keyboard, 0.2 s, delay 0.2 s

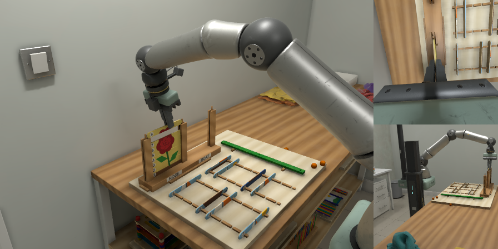R -64 386 887, 19 96 20, 73 -1 -69, 3. Base. Camera 593, -1 40 92, 100 2 0

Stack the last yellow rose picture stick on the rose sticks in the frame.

> f4 x3
